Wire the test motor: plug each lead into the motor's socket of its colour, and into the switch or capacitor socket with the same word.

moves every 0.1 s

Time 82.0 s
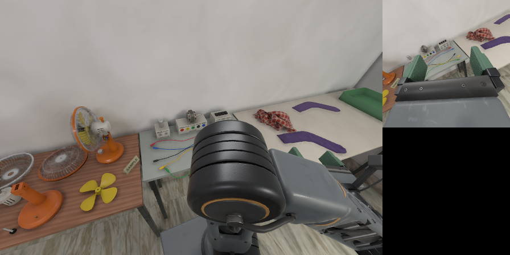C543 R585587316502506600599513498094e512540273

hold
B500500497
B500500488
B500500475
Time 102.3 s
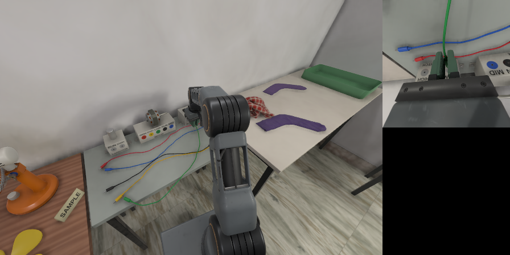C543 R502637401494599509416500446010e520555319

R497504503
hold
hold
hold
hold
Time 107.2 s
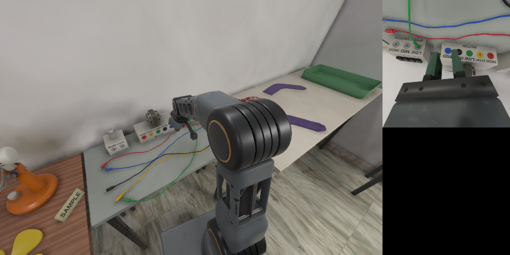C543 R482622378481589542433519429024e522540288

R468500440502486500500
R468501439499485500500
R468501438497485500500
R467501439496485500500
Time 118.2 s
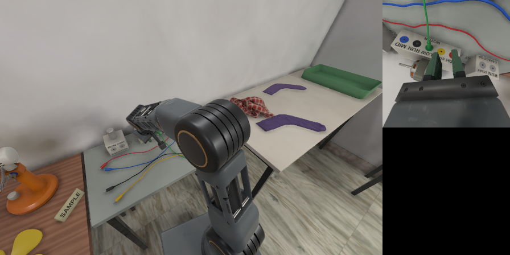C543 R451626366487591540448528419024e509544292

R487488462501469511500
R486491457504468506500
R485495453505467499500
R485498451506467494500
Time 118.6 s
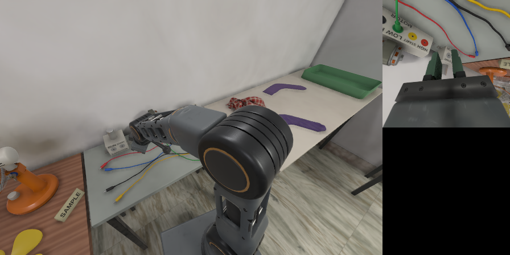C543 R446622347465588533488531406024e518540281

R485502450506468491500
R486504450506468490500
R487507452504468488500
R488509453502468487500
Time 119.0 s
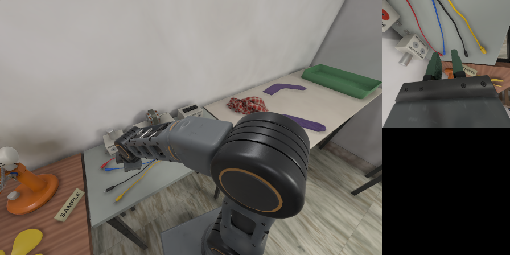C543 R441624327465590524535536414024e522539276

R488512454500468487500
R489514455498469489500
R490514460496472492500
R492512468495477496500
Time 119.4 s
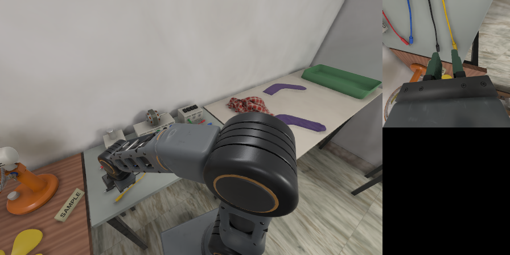C543 R436629310470595507571528436024e519539276

R495509478496484499500
R497506486497490500500
hold
R499501498
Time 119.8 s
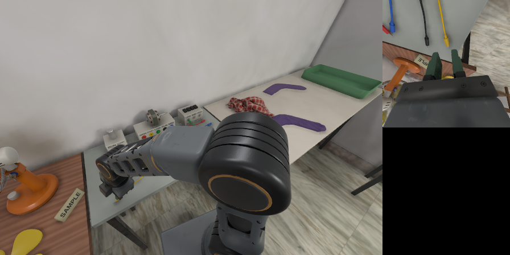C543 R435631305469595500579526444024e517539276

hold
hold
hold
R499504502499500497500
R497509504498500494500
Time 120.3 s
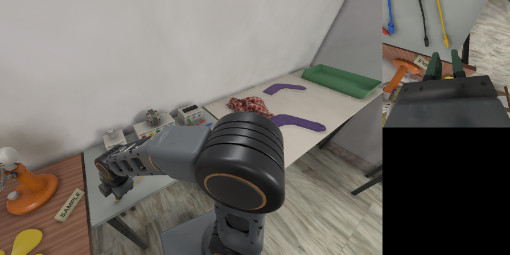C543 R435632305472596499580523444024e516539277

R495514506497500491500
R495517507496500489500
R496519505495500488500
R498520503495500488500
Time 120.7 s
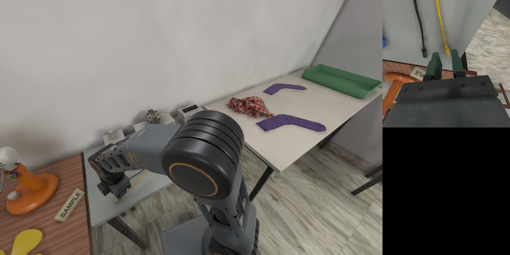C543 R433639307488599493582506443024e505542282

R500518502497500492500
R500516501498500496500
R500513500
R500511500500500499500
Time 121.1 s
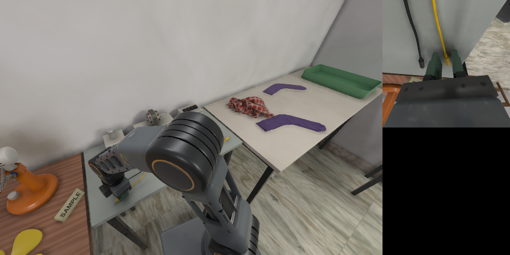C543 R433646307494599491582500443024e499545285

R501506500
hold
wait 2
R500500500500500500476
hold
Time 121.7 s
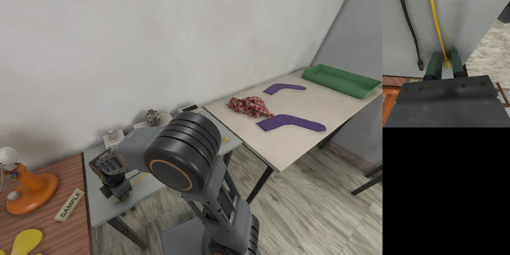C543 R433647307494599491582500443024e498546285

hold
hold
hold
hold
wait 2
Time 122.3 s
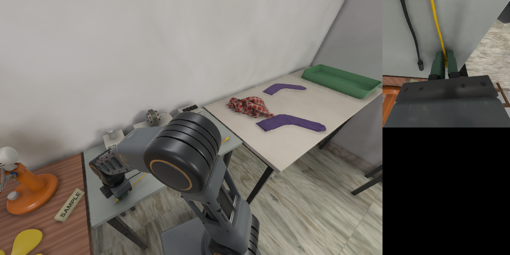C543 R433647307494599491582500443010e498546285

R500493501
R499487503500501501500
R499484504503506504500
R498485505505512508500
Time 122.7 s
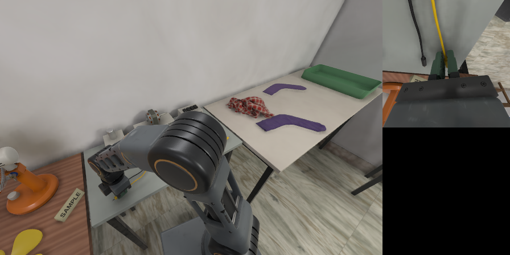C543 R433643308492599493580502440010e501545284

R497483506507518513500
R496479510508523516500
R496477514506526518500
R496477517504528518500
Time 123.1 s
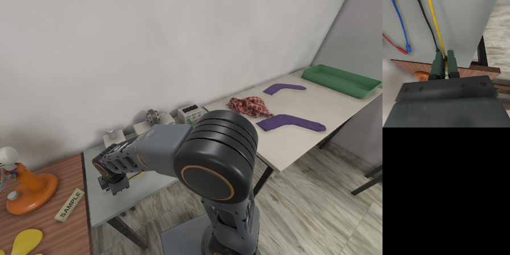C543 R431635313471595508555524420010e511541280

R496480521501529516500
R495483525498529515500
R496488529494529512500
R497493530491530509500
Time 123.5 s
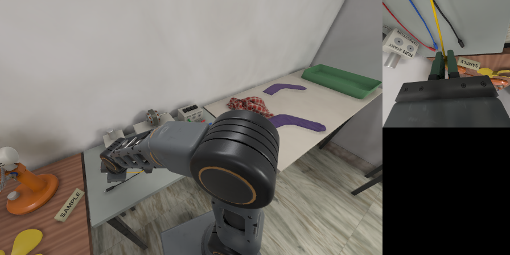C543 R429627323458588522511529405010e515540279

R497499532490530508500
R496502532489530507500
R496505531487530504500
R496507529486530501500
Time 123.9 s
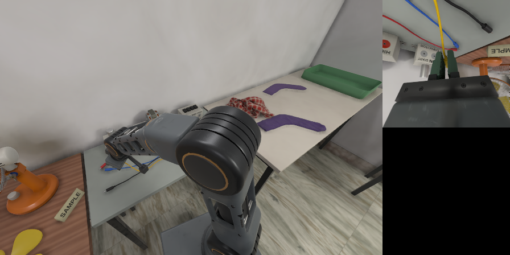C543 R428628336461589525467512406010e509542284

R496510526485529497500
R496511524484528493500
R496513521484527490500
R496513518486526488500
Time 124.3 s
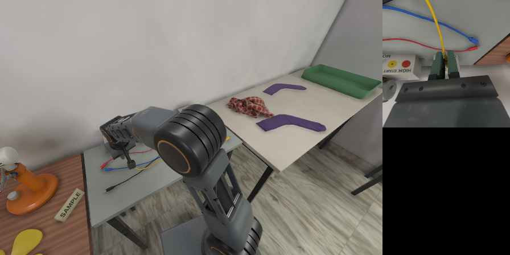C543 R426632346478596516432497427010e499548293

R496512513489521489500
R496510509493516492500
R497508507496509495500
R497506506
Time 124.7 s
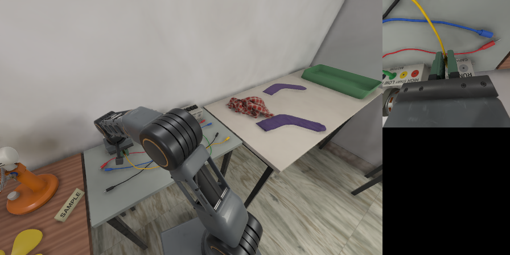C543 R424637350494600508416500445010e490555300

R498504504
hold
hold
R500499500
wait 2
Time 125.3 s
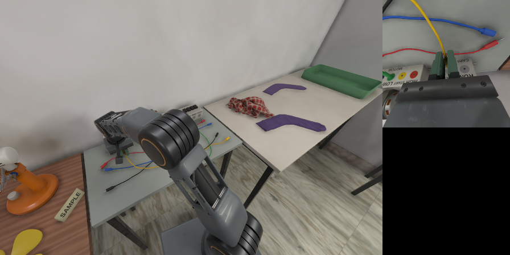C543 R423638351495600508416500445010e489556301

hold
R498502503
R496503506
R495503508
R496502508
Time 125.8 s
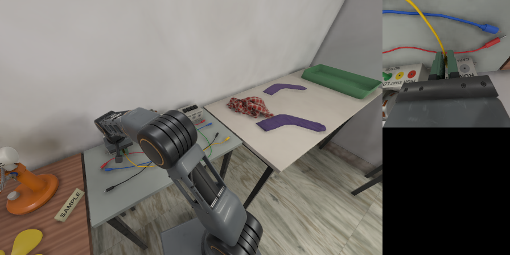C543 R422639353495600508416500445010e488557302

R496501508
R495501508501501501500
R494500509
R494499511502500501500
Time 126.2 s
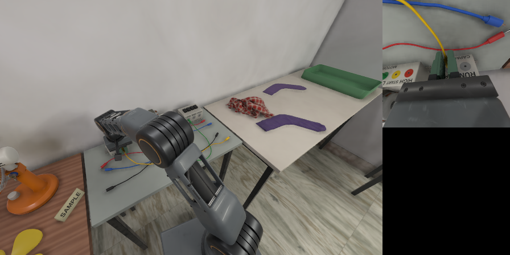C543 R420639356494600508416500446010e486560305

R493500512502500502500
R492500514503500503500
R492500513
R492500512504500502500
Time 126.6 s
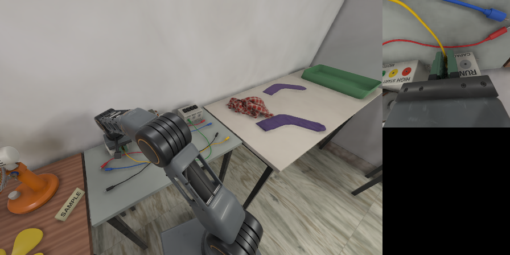C543 R419639359494600508416499446010e484561307

hold
hold
R494500508503499503500
R497499504501500502500
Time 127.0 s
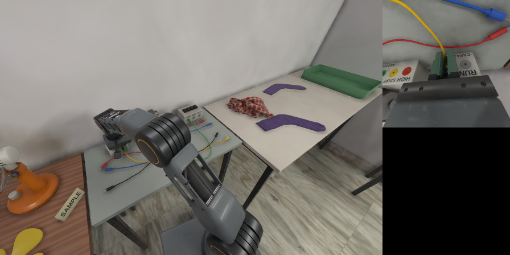C543 R419639358495600508416500446010e484561306

R499499502501500501500
R501499500501500501500
R501499500
R501499500
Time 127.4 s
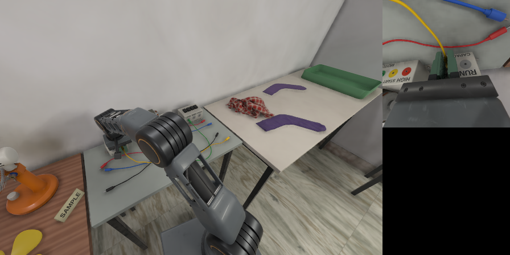C543 R419639357494600508416499446010e486560305

R501499499500500500500
hold
hold
R500499500500500500510
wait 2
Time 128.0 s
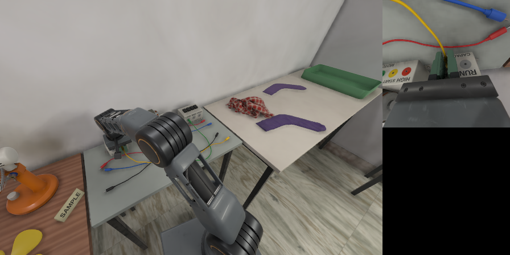C543 R419639357494600508416499445010e485561305

R500499500
hold
hold
hold
hold
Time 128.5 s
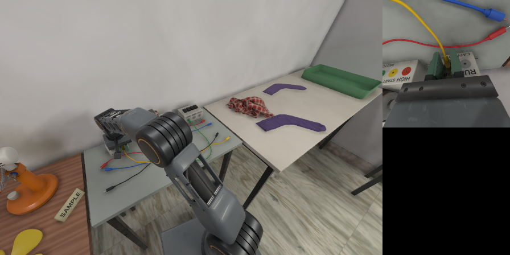C543 R419639357494600508416499445020e486560305

R503492499500501500504
R509482497501502501500
R522472499506507507500
R535468502510513513500
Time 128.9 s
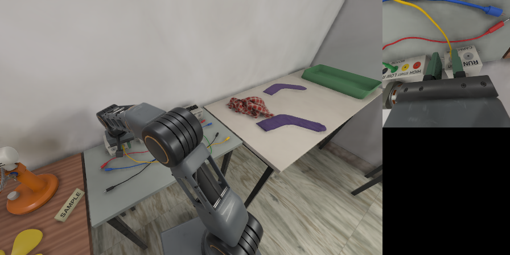C543 R426631357488598514413496451024e491555302

R548471506511517516500
R556478510510519516500
R561487512509519514500
R563493512507519512500
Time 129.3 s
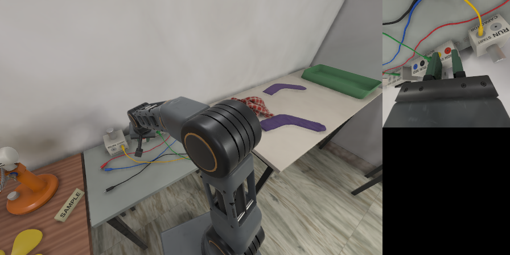C543 R449623361473591533405481475024e512542290

R564497513504519509500
R565499513501520506500
R566501513499520503500
R566501512499520501500
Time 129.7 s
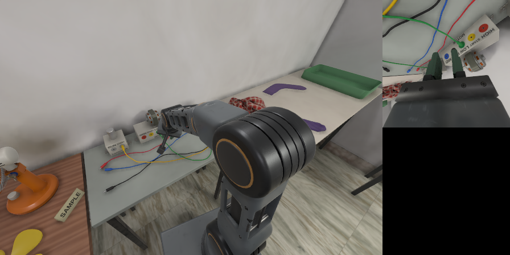C543 R476622367476588542404473502024e523539281

R566501512498520500500
R567500512498520499500
R568501513497521498500
R568501512496521497500
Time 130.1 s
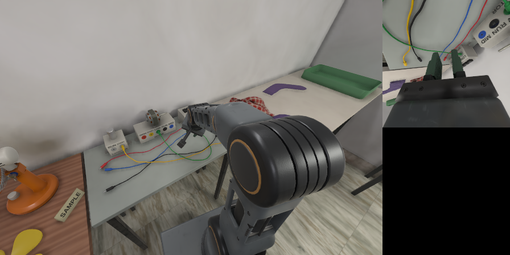C543 R504622372490589544409474531024e527538277

R567504511495521497500
R567507511494521497500
R566512510494521497500
R563515509494520498500
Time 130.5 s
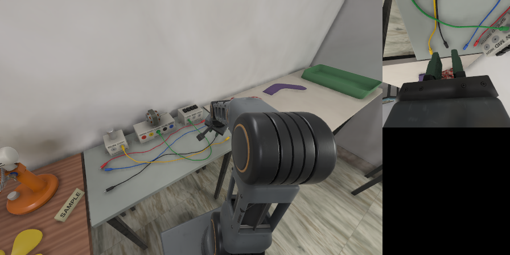C543 R531626376505592538421480558024e528539282

R551515508496517499500
R538513506497513499500
R524510504498508499500
R514506503499504500500
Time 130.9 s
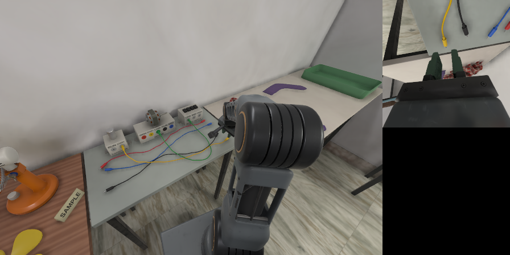C543 R545630378511594533432482571024e531540289

hold
hold
R500500500
hold
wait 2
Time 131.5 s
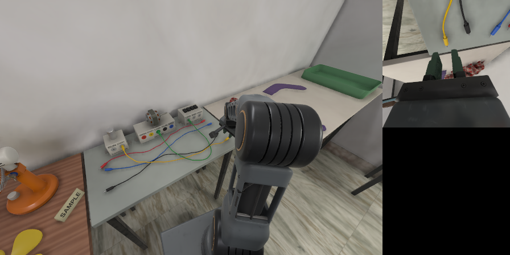C543 R546631378511594533432482572024e531541290

R499504502497500500500
R499509504494500501500
R498515506490500502500
R498518506488500502500
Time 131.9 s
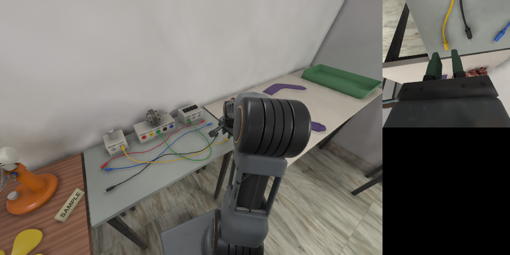C543 R545635380509597523433489573024e532542295

R499520505487500502500
R499520503487500502500
R500518501491500501500
R500516500495500501500
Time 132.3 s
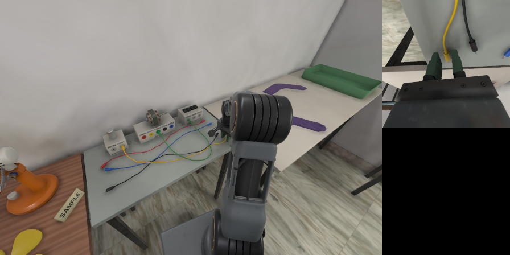C543 R545643381507599508433499574024e533547306

R500513500
R500511500
R500506500
hold
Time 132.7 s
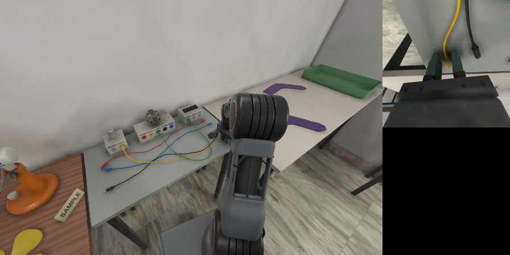C543 R545647381507600507433499574024e534548309

R500501500
hold
R500500500500500500476
hold
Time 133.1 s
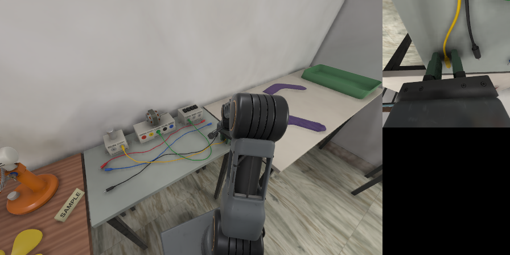C543 R545647381507600507433499574024e534548309

hold
hold
hold
hold
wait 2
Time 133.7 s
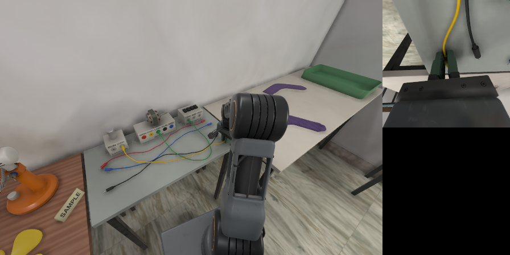C543 R545647381507600507433499574010e534548309

R497493499500499500500
R495484499502498499500
R491475499507494499500
R486469500512488498500
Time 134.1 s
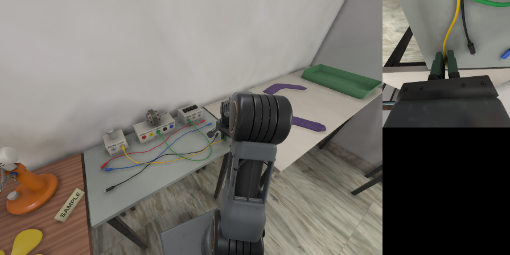C543 R543641381507599512430497571010e532546304

R479467499515485498500
R473470497516483498500
R466476495514483499500
R460483494512483499500
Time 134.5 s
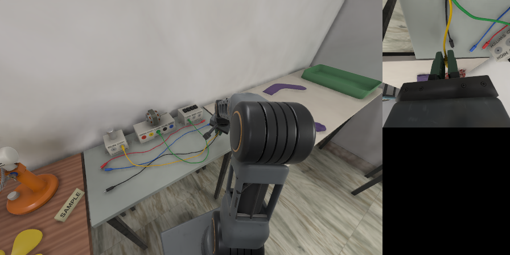C543 R532629380504594534415485551010e529540289

R454491493511481500500
R448496491509479500500
R441499489505477500500
R435501488503476498500
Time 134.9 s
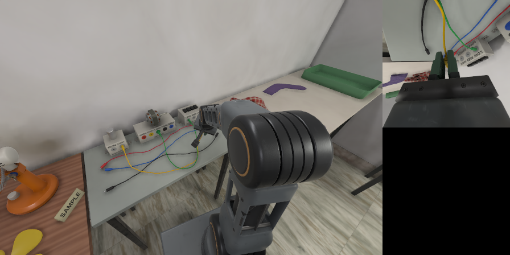C543 R511626376493589546404481522010e527539281

R433502486501475497500
R432503485500474496500
R433503485497475493500
R435503485495476489500
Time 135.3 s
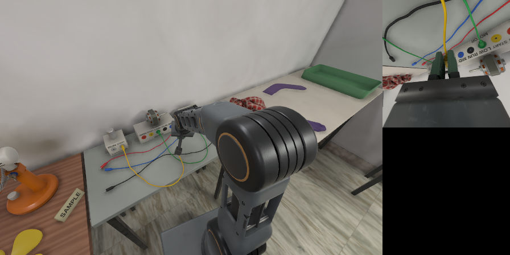C543 R484627370483589542402488486010e523539283

R442505488493479484500
R450508493492482481500
R458513501492485479500
R467516507493487479500
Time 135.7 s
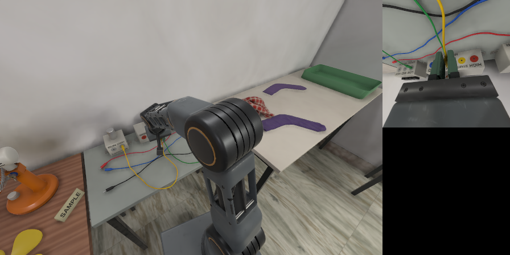C543 R462630366498596529409510460010e511544294

R478517511494490481500
R486516512495492485500
R492512511497496491500
R495508508
